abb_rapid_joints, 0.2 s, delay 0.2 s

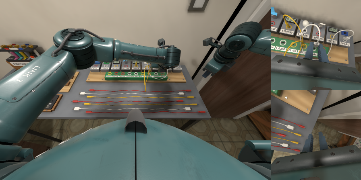R joints 108 69 -107 115 75 -83 7, 461 -353 144, 29 -20 -93, 59 -73 34, 19. L joints 92 -9 -104 74 49 -75 93, 559 -132 115, 71 -2 -70, -2 -100 1, 16. Torso joints 364. Base. Head 0 52. Camera 104 0 464, 62 0 -79, 0 -100 0
T_ROB_R: MoveAbsJ [107.7,68.8,-107.0,115.4,75.0,-83.5,7.4], vmax, fine, tool0;
T_ROB_R: g_MoveTo 18.7;
T_ROB_L: MoveAbsJ [92.2,-9.4,-103.6,73.8,49.5,-74.7,93.5], vmax, fine, tool0;
T_ROB_L: g_MoveTo 15.7;
Set_torso [363.6];
Set_base [0.0,0.0,0.0];
Set_head [0.1,51.9];

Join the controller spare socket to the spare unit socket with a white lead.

T_ROB_R: MoveAbsJ [108.5,69.2,-107.4,116.2,75.8,-88.0,2.8], vmax, fine, tool0;
T_ROB_L: MoveAbsJ [88.6,-10.1,-105.6,72.3,46.2,-73.0,95.2], vmax, fine, tool0;
T_ROB_L: g_MoveTo 0.1;
Set_base [-0.1,0.0,0.0];
